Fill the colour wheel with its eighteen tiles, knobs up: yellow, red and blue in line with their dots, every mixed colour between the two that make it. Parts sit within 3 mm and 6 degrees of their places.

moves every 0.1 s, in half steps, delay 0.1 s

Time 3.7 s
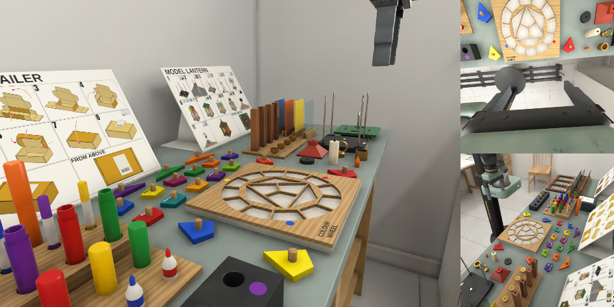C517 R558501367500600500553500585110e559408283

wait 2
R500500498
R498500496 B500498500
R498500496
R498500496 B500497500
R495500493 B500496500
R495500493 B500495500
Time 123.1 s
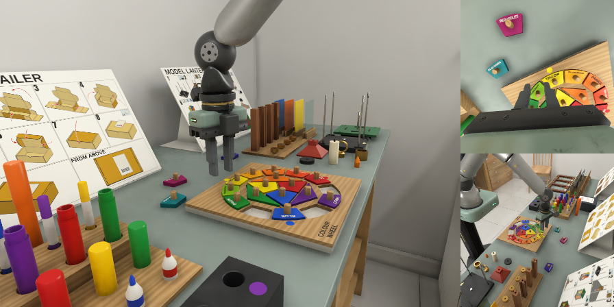C517 R489552389500600500579500562028e557434370

R412504473
R422508476
R445514483
R468518490
R487512496
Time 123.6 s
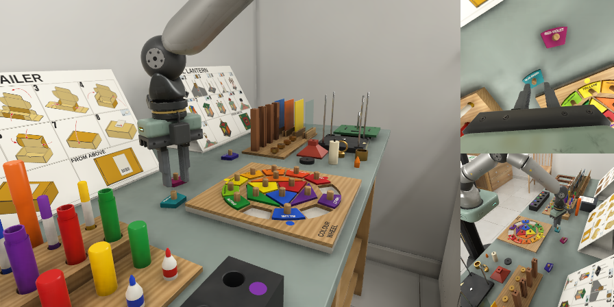C517 R469554383500600500579499562028e543446366

hold
R500500502
hold
hold
hold
R500512500
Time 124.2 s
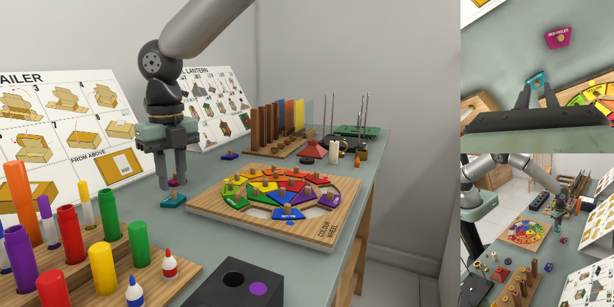C517 R468556383500600500579500562028e542448365

R500522500
R500524500
R500522500
R500514500
R498506500
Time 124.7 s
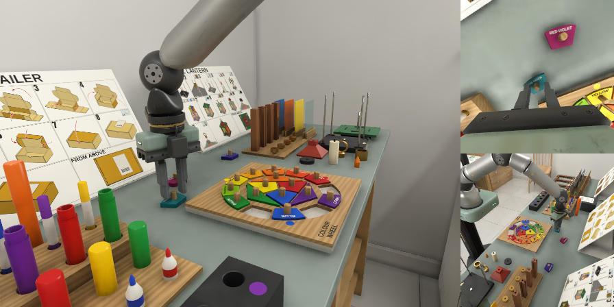C517 R468561383500600500579500562028e540451366

R500502500
R500502500500502500472
hold
hold
hold
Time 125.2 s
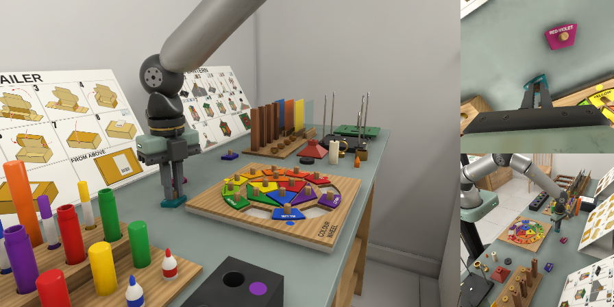C517 R468561383500600500579500561011e540451366

hold
hold
R500480500
R504458498500496500500
R515446492500484500500
R529448486498470500500
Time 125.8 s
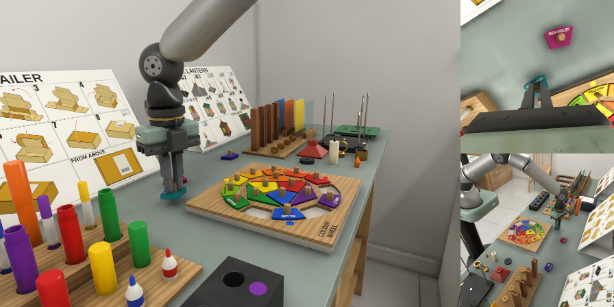C517 R468555382500600500577500563011e542448365

R553460475498446500500e550448510
R572476463500424498500e556446513
R583490457500414498500
R585498455500412500500
R587502455500410500500
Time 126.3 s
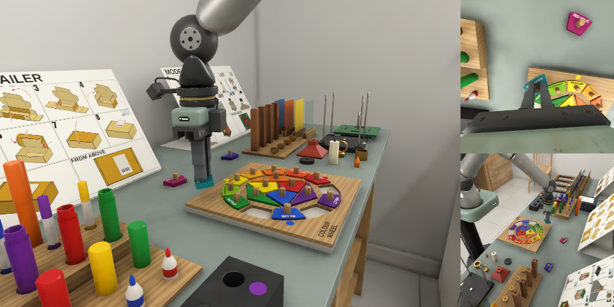C517 R486548373500600500523500597011e555434367

R585504455500412498500
R576512460500422498500
R560520468500436500500
R538528481500460500500
R517528492500484498500
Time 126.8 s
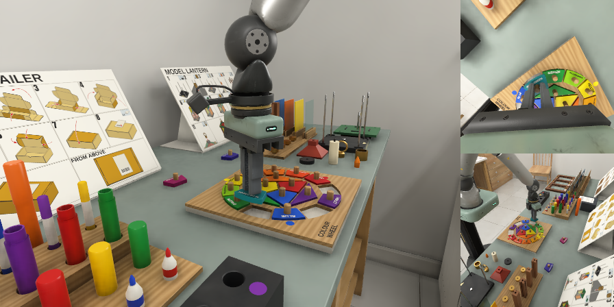C517 R506551363499600500453499588011e567425368

R506520497500494498500
R502508500
R500502500
hold
hold
hold
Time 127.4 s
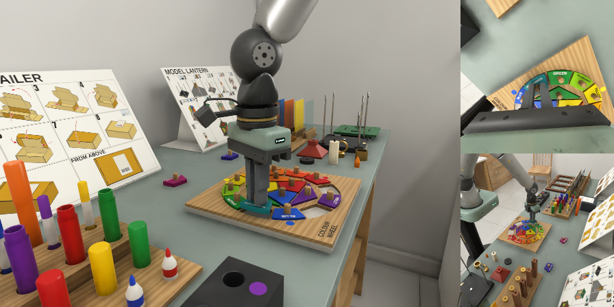C517 R508555362500600500449500586011e565427369

R498504500
R498508502
R500510502e497508508
R500510500
R500510500
R500510500
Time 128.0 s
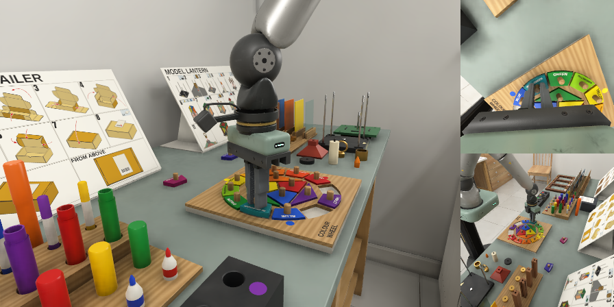C517 R508557362500600500449500586011e564429370

R500506500
hold
hold
R500500500500500500517
hold
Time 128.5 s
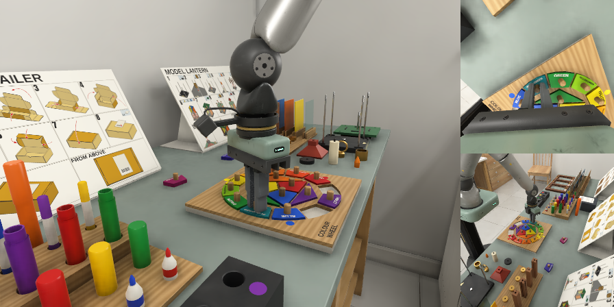C517 R507558362500600500449500586011e564429370

hold
hold
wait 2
R496484502500502500500
R491470509
R473470530500506500500
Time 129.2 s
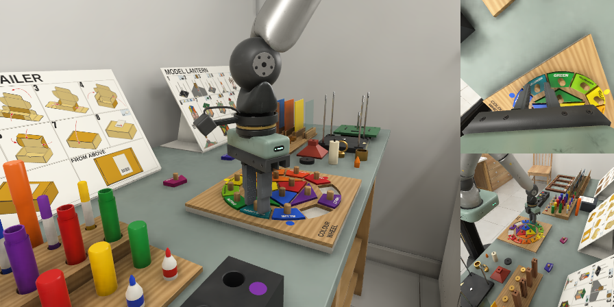C517 R507557363500600500449500586028e564429370

R454480550500512500500
R441490562500514500500
R436496569500514500500
R434500571500516500500
R434502571500516500500
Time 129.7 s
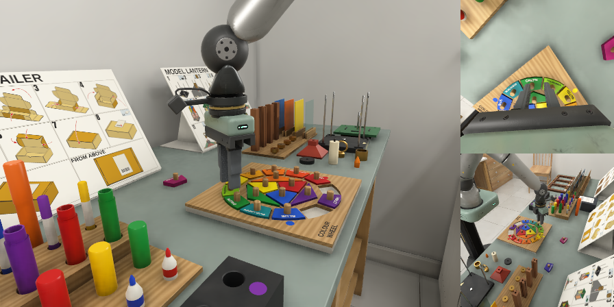C517 R494552376500600500458500591028e562434375

R436502569500514502500e471554526
R436500571500516502500e471556524
R434500571500516500500e466560516
R434502567502516500500e461564511
R443506562502514502500e463562507
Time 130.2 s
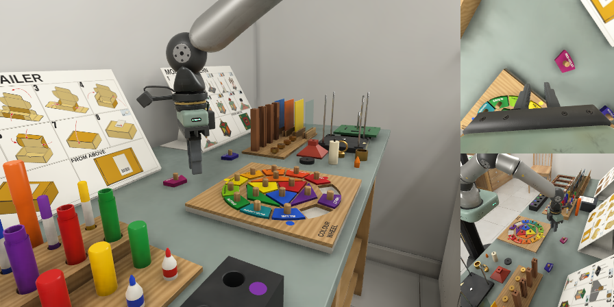C517 R476552396500600499473501596028e553450382

R452508554500512502500
R466512537
R478516519502504500500
R491512509
hold
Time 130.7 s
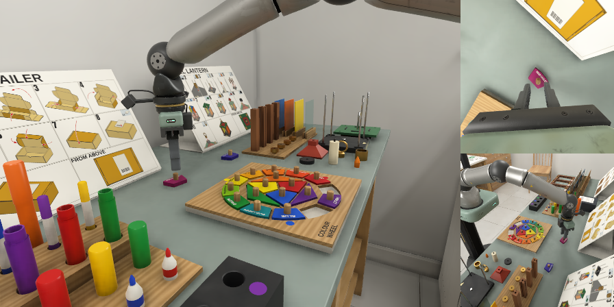C517 R464555408500600500482500598028e545465382

R500502502500500502500
R500500500
hold
hold
R498512500
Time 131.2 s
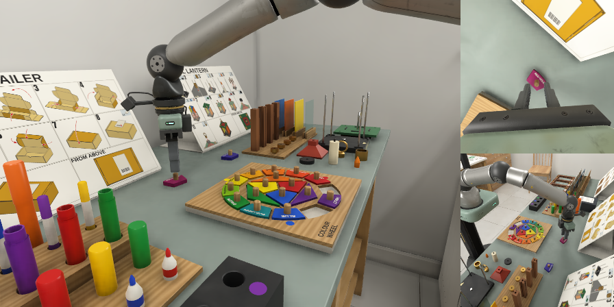C517 R464556409500600500482500598028e545465382

R498522500
R498524500
R500522500
R500516500
hold
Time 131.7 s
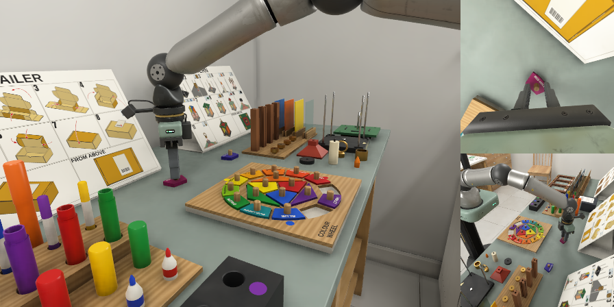C517 R464561409500600500482500598028e543469383

R500500500
R500500500500500500472
hold
hold
hold
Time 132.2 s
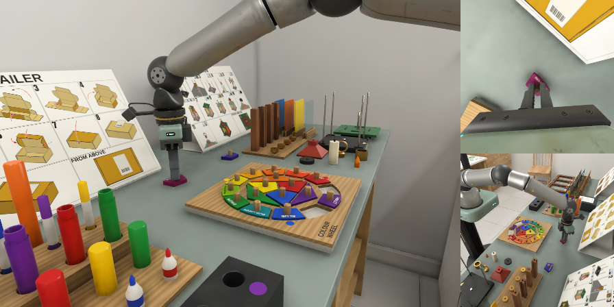C517 R464561409500600500482500598011e543469383

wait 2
R500480500
R504458499500502500500
R519444494500516500500
R537446487500532500500
R564460478500554500500
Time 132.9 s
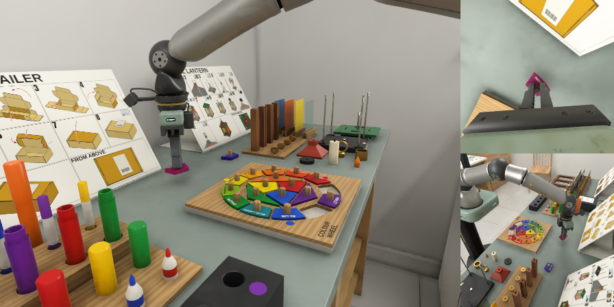C517 R466552408499600500491500600011e546462382

R587480473498572498500
R597492470498582498500e554416483
R601498467500586498500
R603500467500586500500
R601500467498584500500
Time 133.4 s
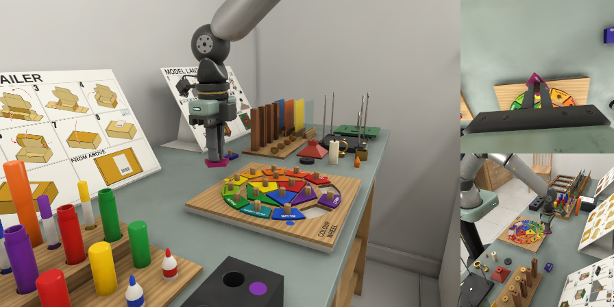C517 R492548400500600501560500580011e560438377

R601500467498584498500
R601498467500586498500
R601498467500586498500
R601500467500584500500
R599502467500584500500
